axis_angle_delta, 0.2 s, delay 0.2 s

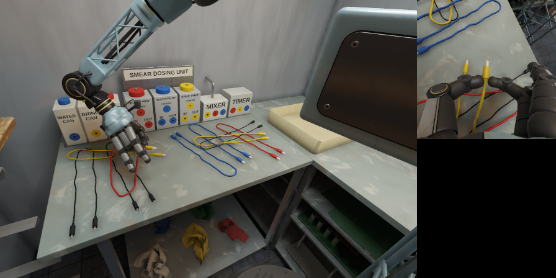R 680 159 887, -45 -40 -80, -78 62 12, 6, tips 0 -17 159, 30 95 176, 0 12 160, -30 101 175. Camera 119 391 1332, 59 -58 -56, -67 -74 7

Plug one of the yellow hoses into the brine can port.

position: 4.4 2.4 1.1; rotation: -0.01 0.02 1.00 27.3; gripper: 0.0; thumb: 0.0 2.2 -1.6; index: 0.0 -0.1 0.0; middle: 0.0 -3.2 -2.4; ring: 0.0 0.7 -0.4
